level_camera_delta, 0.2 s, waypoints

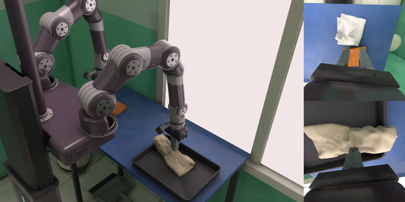R 119 1000 1064, 0 100 0, -65 0 76, 4. L -255 910 1338, -12 99 -12, -60 2 80, 30. Base. Camera 1041, 1 58 82, 100 -1 0

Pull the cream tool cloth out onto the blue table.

R502493491499500501496 L500500500 B500500500
